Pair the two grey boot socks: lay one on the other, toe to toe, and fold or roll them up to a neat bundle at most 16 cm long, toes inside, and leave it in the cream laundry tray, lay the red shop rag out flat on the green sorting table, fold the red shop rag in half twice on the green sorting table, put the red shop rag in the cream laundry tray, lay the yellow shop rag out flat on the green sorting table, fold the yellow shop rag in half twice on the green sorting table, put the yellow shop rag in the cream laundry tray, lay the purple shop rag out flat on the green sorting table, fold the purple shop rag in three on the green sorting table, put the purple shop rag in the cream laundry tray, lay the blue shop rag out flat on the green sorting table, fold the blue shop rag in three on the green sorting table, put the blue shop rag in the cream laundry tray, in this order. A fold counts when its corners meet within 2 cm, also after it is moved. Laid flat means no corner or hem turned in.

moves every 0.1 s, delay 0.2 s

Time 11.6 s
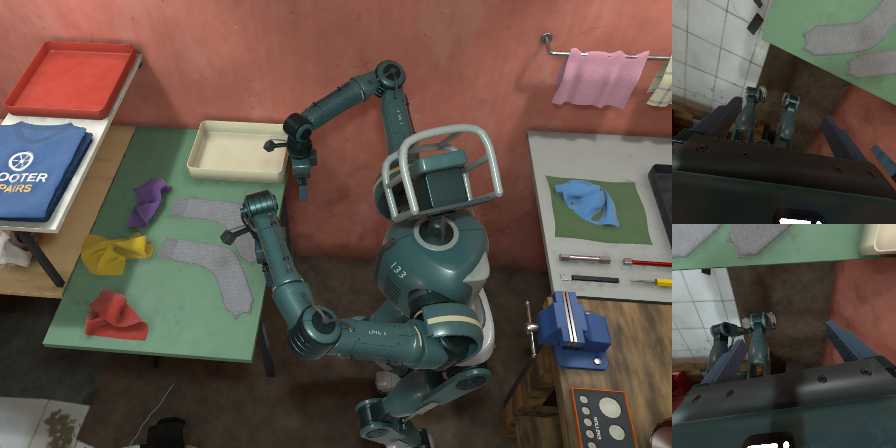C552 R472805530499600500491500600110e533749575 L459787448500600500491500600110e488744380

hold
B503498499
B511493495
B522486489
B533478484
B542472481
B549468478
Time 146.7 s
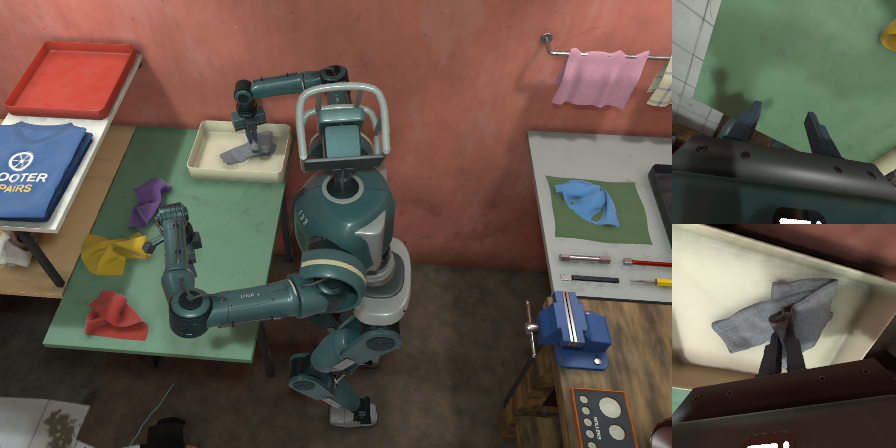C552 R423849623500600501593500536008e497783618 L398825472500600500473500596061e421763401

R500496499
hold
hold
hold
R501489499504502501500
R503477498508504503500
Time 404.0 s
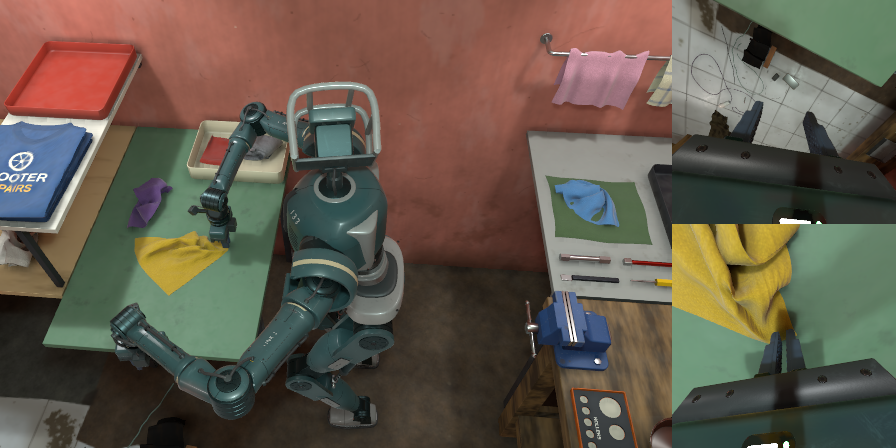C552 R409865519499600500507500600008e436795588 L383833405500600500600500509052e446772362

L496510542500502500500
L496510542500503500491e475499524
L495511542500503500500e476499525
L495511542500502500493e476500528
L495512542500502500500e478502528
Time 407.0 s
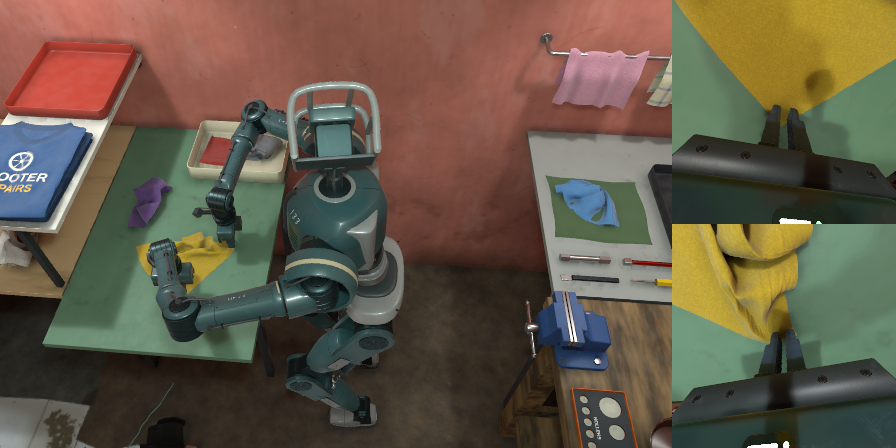C552 R413865520499600500493500600008e436794589 L383865474499600501600500507011e412785410

R512502501501490500500 L527502489500490499500
R511502501500490499500e502496503 L527502490500490499500
R512502501500491499500 L527502491499491499500
R512502501500491499500 L526502492499491500500
R511502500500491499500 L527502492500491500500
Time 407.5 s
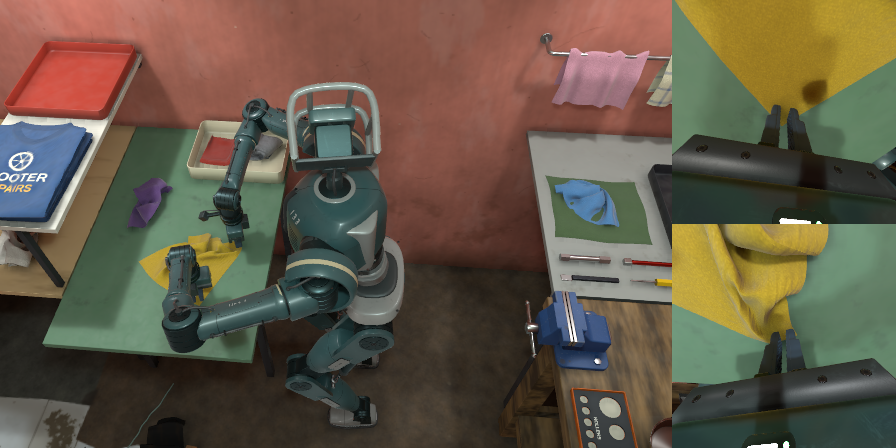C552 R419865520500600500477500597008e437794590 L397865469500600501597500523011e414782402

R511502500500491500500 L527502493500491499500
R512502501501491500500 L527502494500491499500
R512502501501490499500 L527502494500490500500
R511502501500491499500 L528503494500490500500
R511502501500491499500 L529503495499491499500
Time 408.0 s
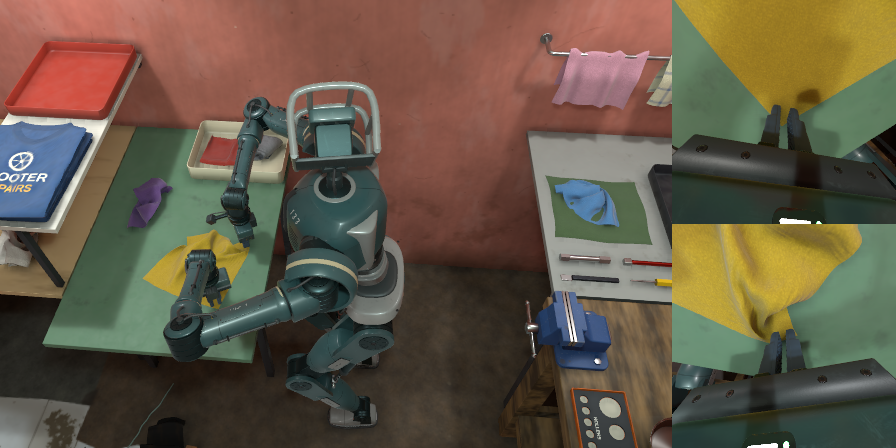C552 R424865520499600500461500592008e438793591 L410865466499600501592500539011e416782396

R511502501500491500500 L529503496499491499500
R511502501501491500500 L528503496500491499500e501503500
R511502501501491499500 L526503496500492499500e501503499
L517503497500495499500e500501501
R503502500 Le500501500
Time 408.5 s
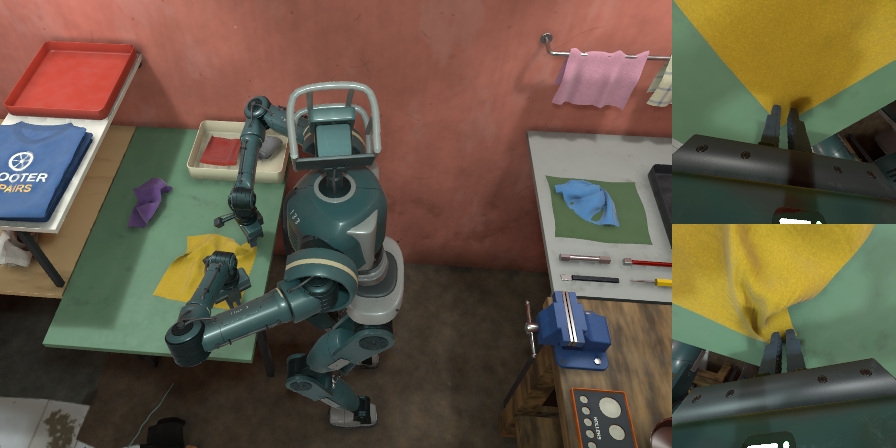C552 R429865520499600500447500585008e439793592 L424865464499600501584500554011e417783394

hold
hold
L501503499499500500500
R501501500500500500503
R501496500
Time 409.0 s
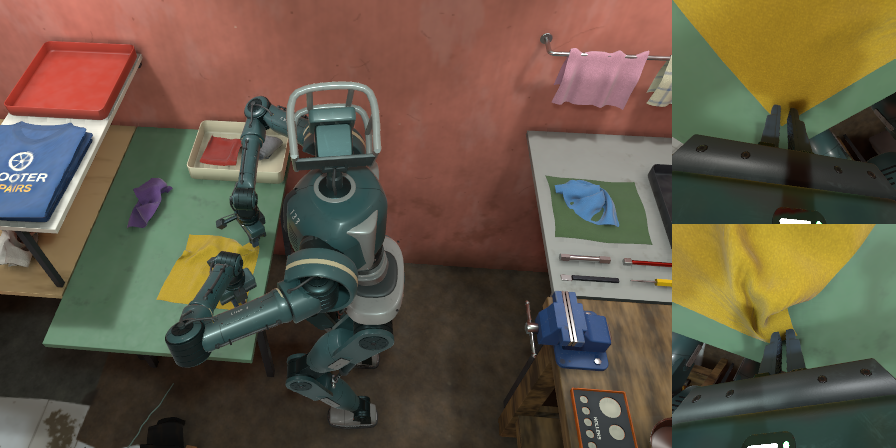C552 R431865520500600500444500583008e439793592 L427865464500600501583500556011e417783394

R500490501500500500503
R498485500
R498483499500500500505
R495483499
R492483499500501500506
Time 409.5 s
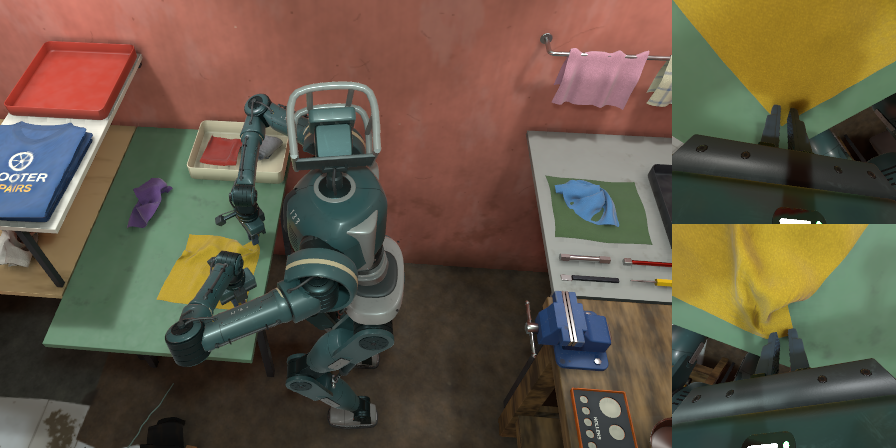C552 R430860520500600500444500583018e439791593 L427865464499600500583500556011e417783394

R487481498500502500500
R483481497500502499505e494486494
R478480496500502499500
R477481496500502500500
R485488497
